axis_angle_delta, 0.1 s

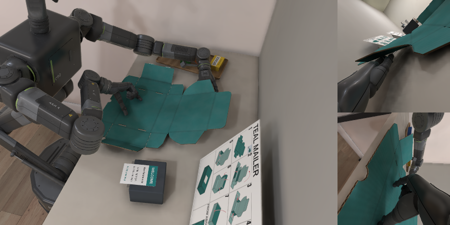R 371 70 819, 72 -14 -68, 20 98 2, 64, tips 21 -9 124, 21 96 127, 6 44 75, -10 40 66, -22 39 59. L 647 260 779, 31 -46 -83, -20 83 -53, 28, tips 55 -104 74, 27 -144 97, 4 -150 106, -18 -145 98, -40 -123 85. Base. Camera 775 -734 1674, -20 67 -71, 94 33 4

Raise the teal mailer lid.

right position: 0.1 -0.1 -0.8; rotation: 0.51 0.75 -0.42 0.8; gripper: 4.9; thumb: 1.2 1.9 0.2; index: 0.0 -0.9 0.2; middle: 0.0 0.0 0.0; ring: 0.0 0.0 0.0; little: 0.0 -0.1 -0.1
left position: 0.1 0.3 0.9; rotation: 0.49 -0.58 -0.65 3.9; gripper: 2.9; thumb: 0.0 0.0 0.1; index: 0.0 -0.1 -0.2; middle: 0.0 -0.3 -0.4; ring: 0.0 0.0 0.0; little: 0.0 0.0 0.0
base: 0.0 0.0 0.0
